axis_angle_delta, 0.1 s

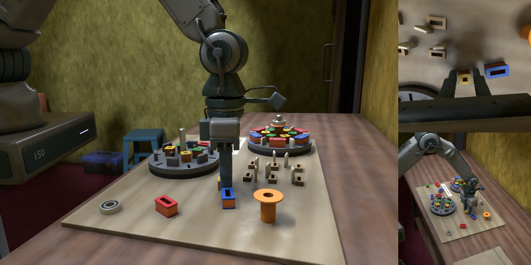R 573 -127 829, -1 0 -100, -2 -100 0, 30. Camera 579 -613 1042, -10 96 -25, 99 9 -5

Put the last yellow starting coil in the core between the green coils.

position: 0.0 0.0 0.0; gripper: 0.0
